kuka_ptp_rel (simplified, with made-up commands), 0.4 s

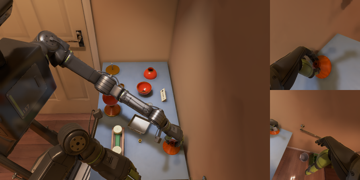R joints 77 41 -58 115 -125 99 -120, 498 -156 388, 0 0 -100, 100 0 0, 96, tips 15 -12 123, 21 106 124, 4 106 125, -13 107 122, -28 104 102. L joints 45 10 -36 44 12 -48 32, 658 187 38, 0 1 -100, -99 -11 0, 24, tips 15 -25 124, 24 -63 125, 7 -64 125, -10 -40 66, -22 -39 59. Torso joints 439. Base. Camera 609 -373 1054, -18 63 -75, 96 29 1

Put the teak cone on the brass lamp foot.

R: PTP_REL {A1 0.00, A2 -0.02, A3 -0.01, A4 -0.05, A5 -0.01, A6 -0.02, A7 -0.02}
L: PTP_REL {A1 0.01, A2 0.16, A3 0.06, A4 0.61, A5 0.08, A6 -0.56, A7 -0.03}
L: GRIP(6.1)
L: SET_thumb({thumb_x 0.5, thumb_y -9.0, thumb_z -3.4})
L: SET_index({index_x -1.3, index_y 4.4, index_z -1.8})
L: SET_middle({middle_x -0.5, middle_y 4.2, middle_z -2.4})
L: SET_ring({ring_x 0.0, ring_y 0.0, ring_z -2.7})
L: SET_little({little_x 0.9, little_y -1.0, little_z -3.3})
